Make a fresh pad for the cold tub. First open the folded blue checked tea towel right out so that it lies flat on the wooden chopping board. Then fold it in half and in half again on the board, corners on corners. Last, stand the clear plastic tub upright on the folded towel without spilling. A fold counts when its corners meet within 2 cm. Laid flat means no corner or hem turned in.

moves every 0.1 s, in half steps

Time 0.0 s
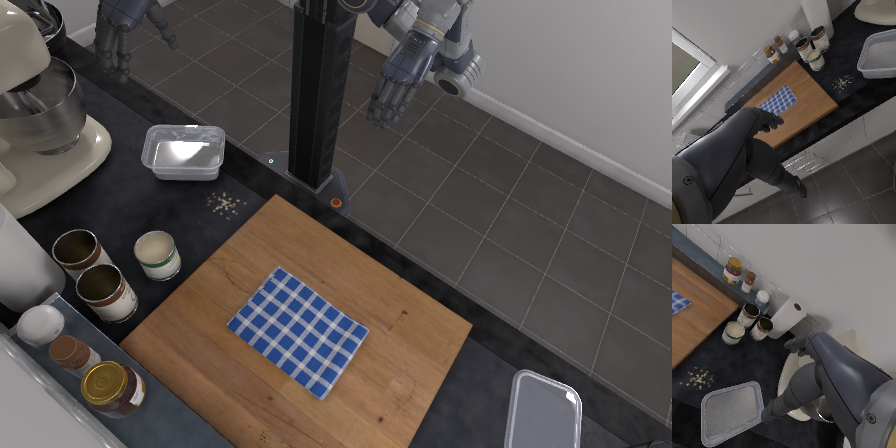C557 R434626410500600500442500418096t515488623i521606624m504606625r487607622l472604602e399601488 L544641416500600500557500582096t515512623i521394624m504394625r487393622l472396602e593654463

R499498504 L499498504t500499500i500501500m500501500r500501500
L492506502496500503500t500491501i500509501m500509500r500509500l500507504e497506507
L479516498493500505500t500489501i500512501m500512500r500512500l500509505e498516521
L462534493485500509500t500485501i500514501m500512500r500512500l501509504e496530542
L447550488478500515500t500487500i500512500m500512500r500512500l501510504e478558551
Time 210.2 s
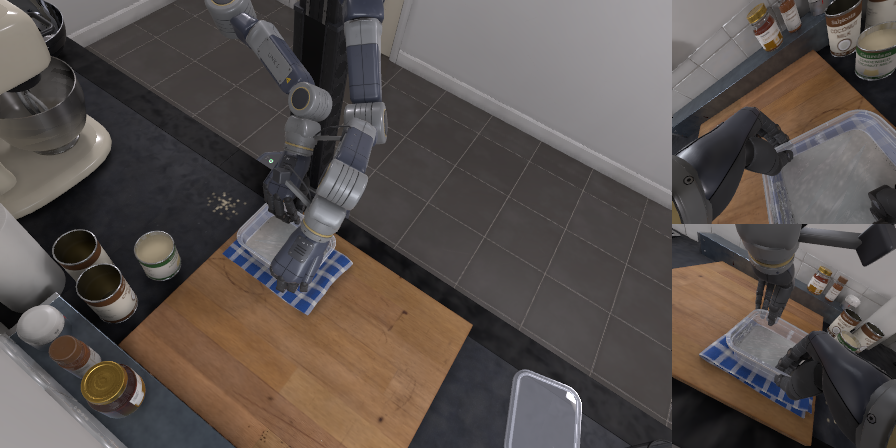C557 R502690376516596477447489416000t515539623i521552626m505552625r488552620l474553608e460638475 L499691343495599511553494585000t515461623i520449625m503449623r488453622l473451609e538667427

hold
R497498507 Lr501506497
Rl499500500
L498496502
hold
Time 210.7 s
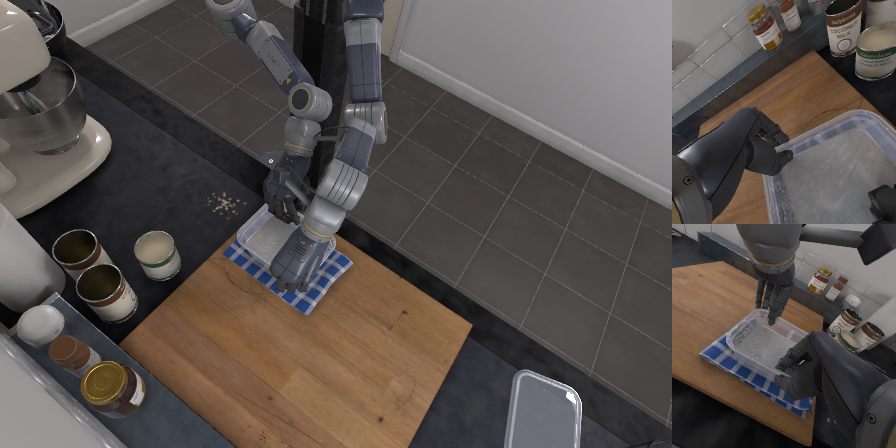C557 R502691376516596477447489416000t515538623i521552626m505552625r488552620l474554608e460638475 L499691343494599511553494585000t514461623i520450625m503449623r488454622l473451609e538667427

hold
R499500506 L500498502
R499502506 L500500502
hold
hold
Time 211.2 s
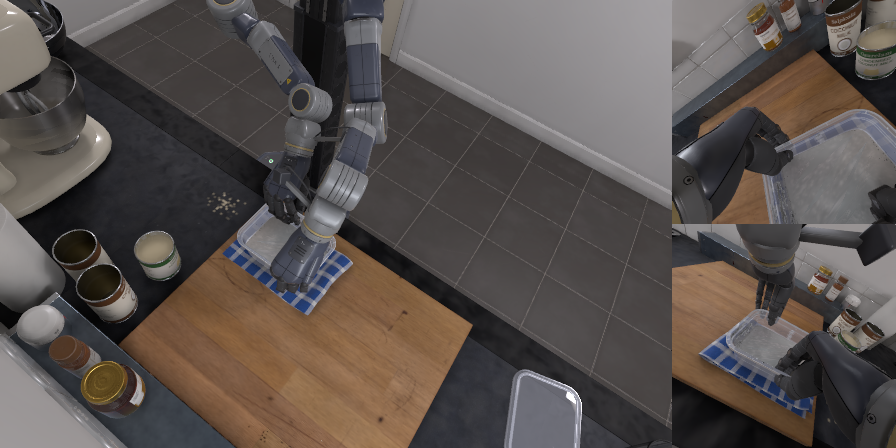C557 R502691376516596477447489416000t515538623i521552626m505552625r488552620l474554608e461638475 L499691342494599511553494584000t515461623i520450625m503449623r488454622l473451609e538667427

Rt503527488i498480491m500491495r500498499 Lt502473488i499519491m501506497r501503498
Rt501509497i499493498m500497499r500499500 Lt501490497i500507498m500502499r500501499
Rt500499500i500501500m500501500r500501500l500501500 Lt500501500i500499500m500499500r500499500l500499500
Rt500498500i500502500m500502500r500502500l500502500 Lt500502500i500498500m500498500r500498500l500497500
Rt500497499i500503499m500503499r500504500 Lt500502499i500496500m500496500r500496500l500496500
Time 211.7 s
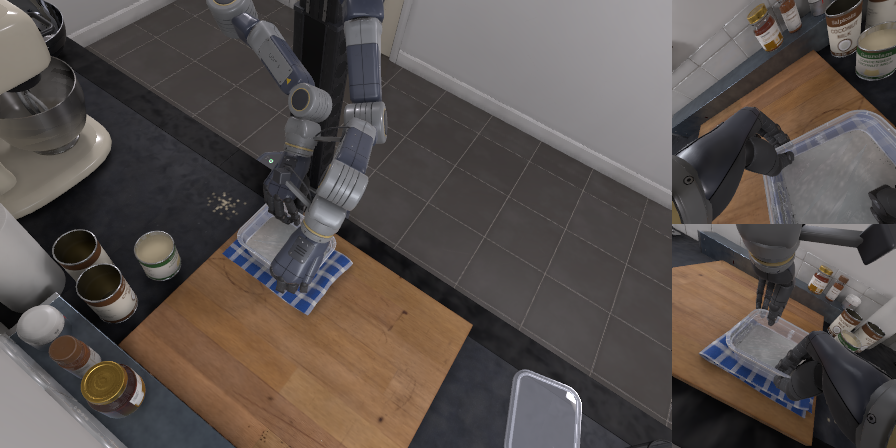C557 R502691376516596478447489416002t516536624i521553626m505553625r488553620l474554608e461638475 L499691342494599511553494585001t515464624i521448626m503449624r488453621l473450609e538667427

Rt500497500i500507501m500504500r500505500l499505500 Lt500503499i500496499m500495500r500495500l500495500
Rt500488500i500516498m500513500r500510501l500510500 Lt500511500i500485500m500486501r500482500l499485500
Rt500488501i500521498m500514500r500511501l498514501 L499498504t500514501i500485500m500485502l500482500
Rt500491501i500512498m499512500r499512501l499512501 Lt500509501r500483500
Ri500504500r499508501l499509500 Li500494500m500494501l500491500
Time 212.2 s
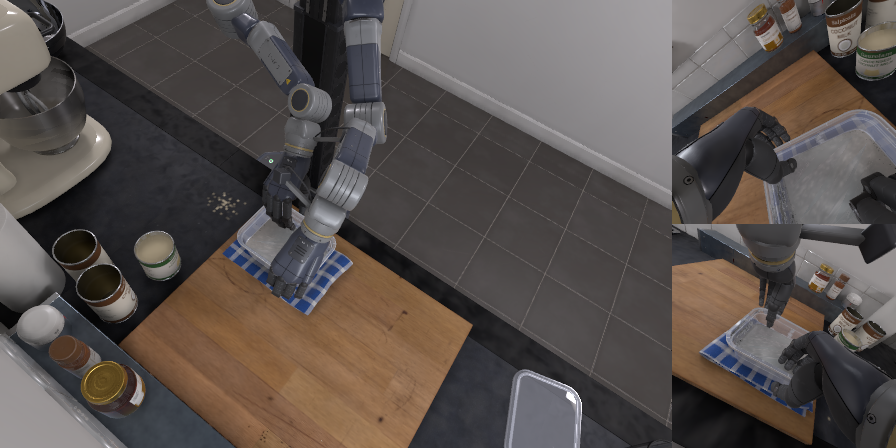C557 R502691377517596478447490416031t515524624i521573625m505568625r488566621l473569609e461638475 L499691342494599510553494585030t515477624i521432625m503432625r488435621l473431609e538667427

Rl500504500 Lr500495500l500496500
Ri500498500
hold
Ri500499500
Lm501499500
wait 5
R499496504 L501494504
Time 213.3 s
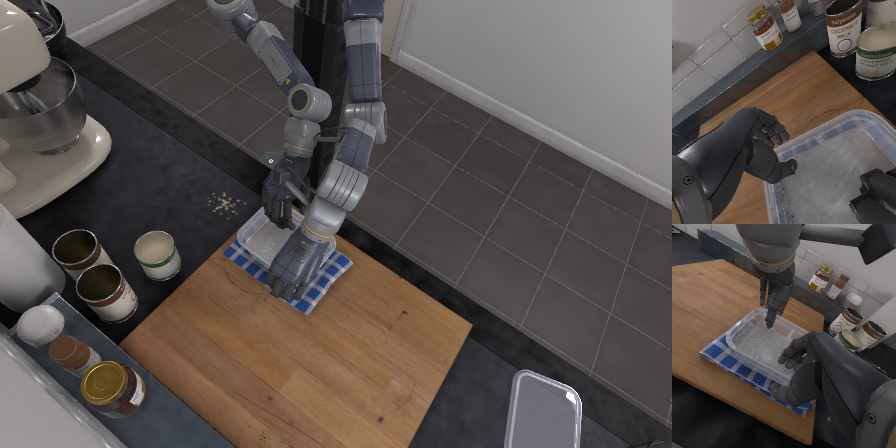C557 R502691377517596478447490416032t515523624i521570625m504570625r487571621l473573609e461638475 L499691342494599510553494585032t515477624i521430625m504429626r488430621l472427609e538667427

R499482504 L501480504
R499464504 L500462502
R497450507 L503448504
R494444511e478474490 L510442508
R481452528503494504500 L531442522496502499500
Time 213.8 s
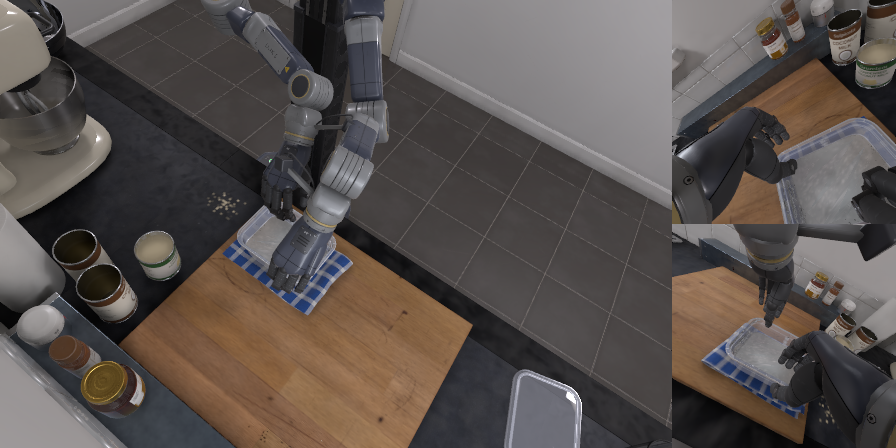C557 R502683377517596478447490416032t515523624i521570625m504570625r487571621l473573609e457634473 L499683342494599510553495585032t515477624i521430625m504429626r488430621l472427609e538663425

R469460549504484507500 L554450536493504497500e536504509
R455470568506478511500 L571454547493504495500e546512517
R447472580506476511500 L576454552493504495500
R445472582508476511500 L576456552493504495500
R447474582508476511500e410500518 L571460547493504495500
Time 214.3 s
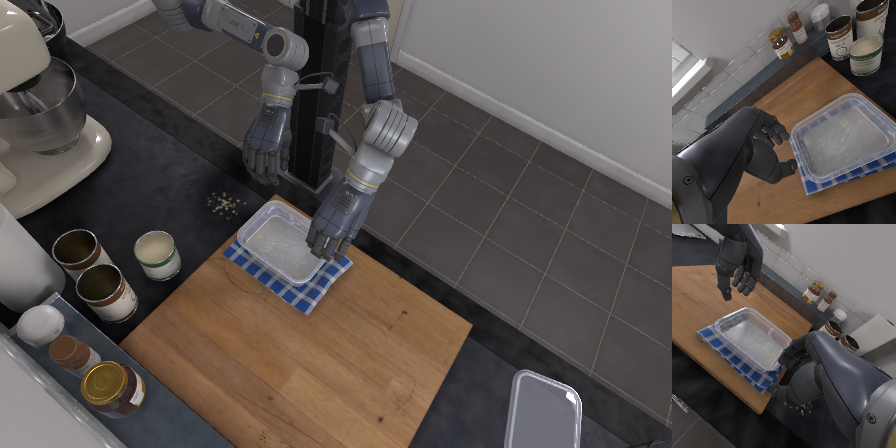C557 R490673394512598485464490407032t515523624i521570625m504570625r487571621l473573609e430636474 L518669354498600503556499583032t515477624i521430625m504429626r488430621l472427609e549667430

R451476579508476511500e418494520 L554470536495504497500
R453478571508478511500 L536480525497504496500
R464484554505484507500 L517490515
R477488537505490505500
R490494520503494504500
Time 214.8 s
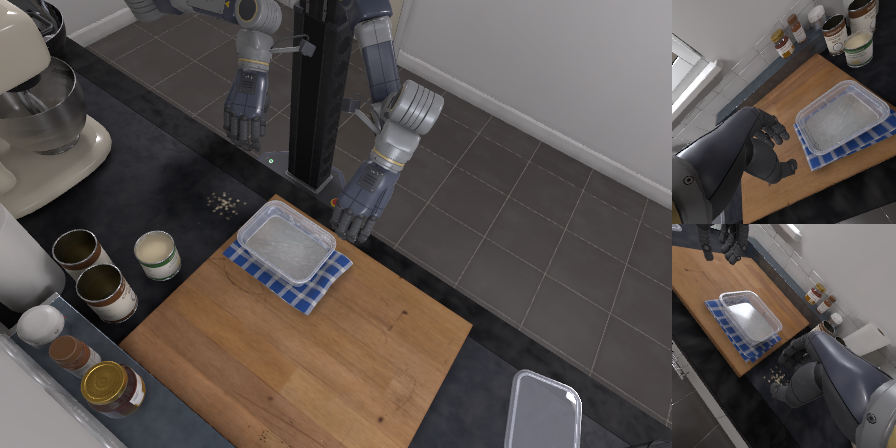C557 R479668411506599492481493402032t515523624i521570625m504570625r487571621l473573609e414635479 L527664359500600500558500582032t515477624i521430625m504429626r488430621l472427609e553667432

hold
hold
hold
R498498502
hold
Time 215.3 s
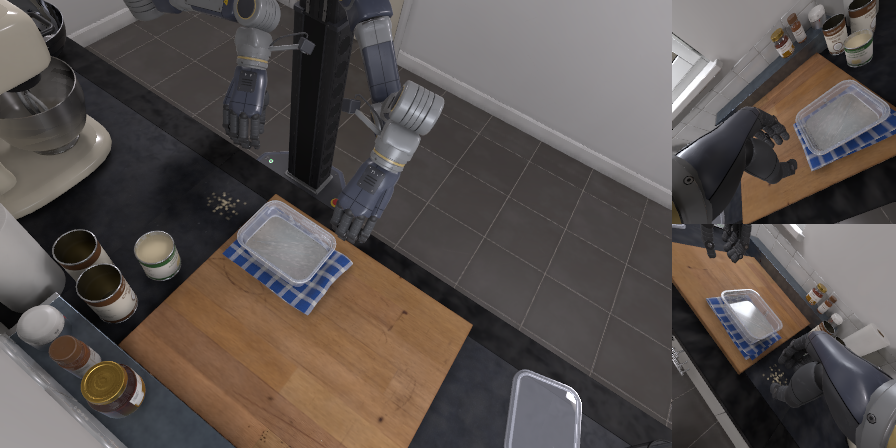C557 R479668411505600492482493402032t515523624i521570625m504570625r487571621l473573609e413635479 L527665359500600500558500582032t515477624i521430625m504429626r488430621l472427609e553667432

R496498503 L497496505
R497498505 L497496505
hold
R499500504
hold
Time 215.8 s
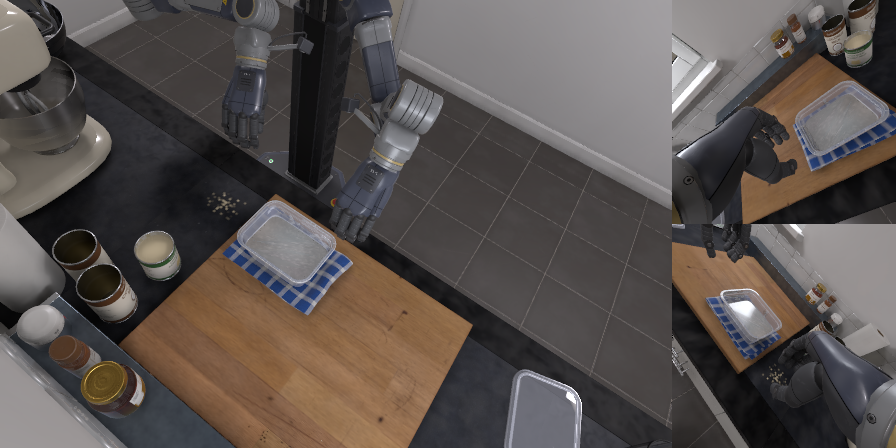C557 R479668411505600492482493402032t515523624i521570625m504570625r487571621l473573609e413635479 L526664359500600500558500582032t515477624i521430625m504429626r488430621l472427609e553667432

hold
hold
hold
hold
hold
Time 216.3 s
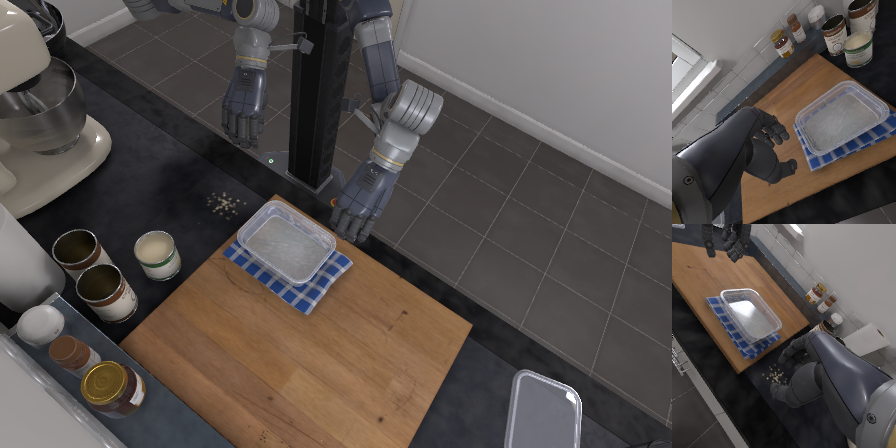C557 R479668411505600492482493402032t515523624i521570625m504570625r487571621l473573609e413636479 L526664359500600500558500582032t515477624i521430625m504429626r488430621l472427609e553667432

done
